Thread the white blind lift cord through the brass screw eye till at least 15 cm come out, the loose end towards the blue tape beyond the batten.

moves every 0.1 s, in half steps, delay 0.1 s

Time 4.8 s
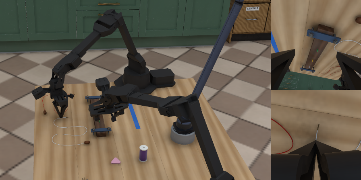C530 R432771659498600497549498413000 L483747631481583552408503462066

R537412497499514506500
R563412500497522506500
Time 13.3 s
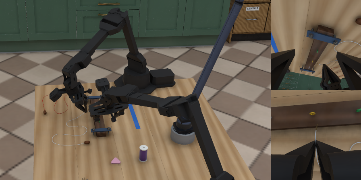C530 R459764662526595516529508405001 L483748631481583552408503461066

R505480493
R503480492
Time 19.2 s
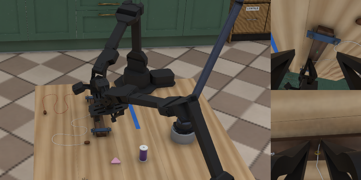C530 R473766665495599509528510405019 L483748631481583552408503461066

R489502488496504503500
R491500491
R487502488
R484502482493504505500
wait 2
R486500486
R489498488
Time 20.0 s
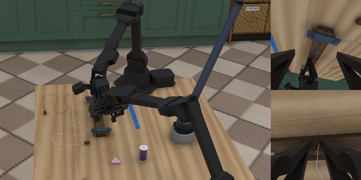C530 R473766665495599509528510404020 L483748631481583552408503461066

R486500486
R484502484495502505500
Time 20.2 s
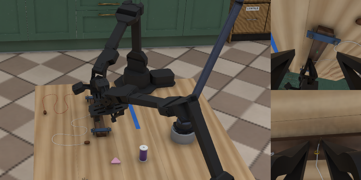C530 R473766665495600508527510404021 L483748631481583552408503461066

R484504486
hold
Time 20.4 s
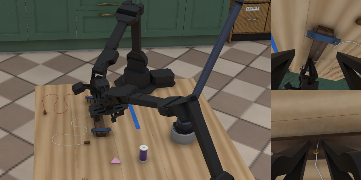C530 R472766665495600508528509404021 L483748631481583552408503461066

hold
R487498488496504501500
R491496489
R489500488
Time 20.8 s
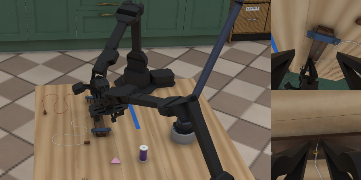C530 R472766664494599508528510404020 L483748631481583552408503461066

R488504486
R486504486
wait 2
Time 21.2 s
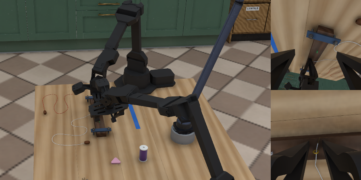C530 R472766664495600508528510404020 L483748631481583552408503461066

R491496491496502503500
R495488495497500504496
hold
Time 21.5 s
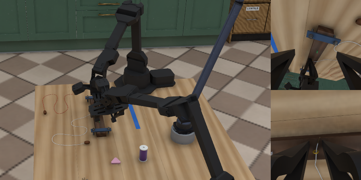C530 R472766665495599509528510404020 L483748631481583552408503461066

hold
R497488496496500501496
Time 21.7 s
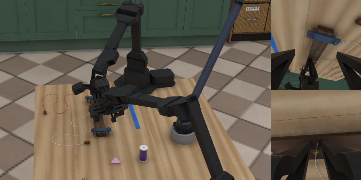C530 R472766664494599509528510404016 L483748631481583552408503461066

hold
R499488496496500501497
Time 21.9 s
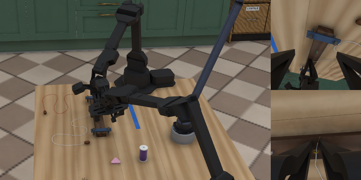C530 R472766664494599509528510404012 L483748631481583552408503461066

hold
R497488496496500501497
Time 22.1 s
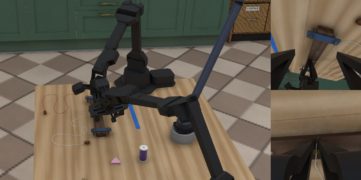C530 R472766664494599508528510404008 L483748631481583552408503461066

hold
R497488496496500501497
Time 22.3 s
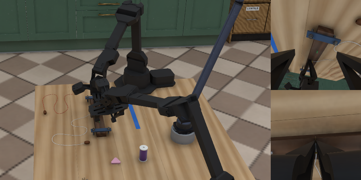C530 R472766664494599508528510404001 L483748631481583552408503461066

hold
hold
